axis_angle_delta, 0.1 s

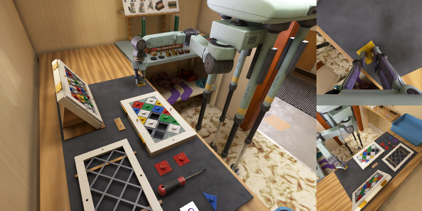R 507 -353 36, 0 1 -100, 79 -61 0, 20. Base. Camera 887 592 622, -38 -69 -61, -89 46 3

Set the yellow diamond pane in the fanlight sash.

position: 0.1 0.8 2.0; rotation: 0.00 0.00 1.00 2.0; gripper: 0.0
base: 0.0 0.0 0.0
